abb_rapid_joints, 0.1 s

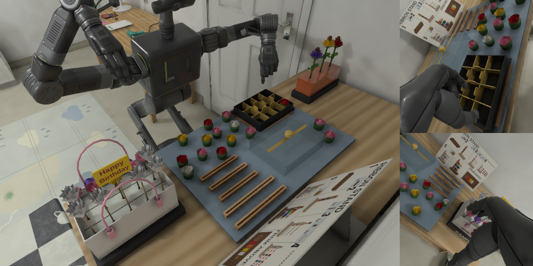R joints 151 73 -70 115 -68 115 -136, 295 -324 355, 0 0 -100, 99 11 0, 96, tips 15 -12 123, 21 106 124, 4 106 125, -13 107 122, -28 104 102. L joints 105 79 -70 127 102 -72 6, 399 252 145, 0 1 -100, -72 70 1, 30, tips 15 -16 124, 15 -78 125, 6 -44 74, -10 -40 66, -21 -39 59. Torso joints 174. Base. Camera 1020 -546 723, -60 42 -67, 62 78 -6
T_ROB_R: MoveAbsJ [150.7,73.0,-69.7,114.9,-68.0,115.3,-136.3], vmax, fine, tool0;
T_ROB_R: g_MoveTo 96.0;
T_ROB_R: Set_thumb [15.0,-12.1,123.0];
T_ROB_R: Set_index [21.1,105.7,124.2];
T_ROB_R: Set_middle [4.0,106.4,125.3];
T_ROB_R: Set_ring [-12.5,106.7,121.6];
T_ROB_R: Set_little [-28.1,104.4,102.2];
T_ROB_L: MoveAbsJ [104.9,79.3,-70.1,126.9,101.9,-72.4,6.0], vmax, fine, tool0;
T_ROB_L: g_MoveTo 29.7;
T_ROB_L: Set_thumb [14.9,-16.1,124.2];
T_ROB_L: Set_index [15.2,-78.0,125.5];
T_ROB_L: Set_middle [5.8,-43.6,73.9];
T_ROB_L: Set_ring [-10.1,-40.0,65.8];
T_ROB_L: Set_little [-21.0,-39.4,59.3];
Set_torso [174.1];
Set_base [0.0,0.0,0.0];

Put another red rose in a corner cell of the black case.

T_ROB_R: MoveAbsJ [150.6,73.0,-69.7,114.9,-68.0,115.3,-136.3], vmax, fine, tool0;
T_ROB_R: Set_thumb [14.9,-12.0,123.1];
T_ROB_R: Set_index [21.1,105.6,124.3];
T_ROB_R: Set_ring [-12.6,106.7,121.6];
T_ROB_L: MoveAbsJ [108.7,70.3,-73.9,130.9,96.2,-71.2,19.6], vmax, fine, tool0;
T_ROB_L: Set_thumb [15.6,-15.6,124.2];
T_ROB_L: Set_index [15.2,-77.6,124.8];
T_ROB_L: Set_middle [5.7,-43.6,74.0];
T_ROB_L: Set_ring [-10.2,-39.8,65.6];
T_ROB_L: Set_little [-20.7,-39.5,59.5];
Set_base [0.0,-0.2,0.0];
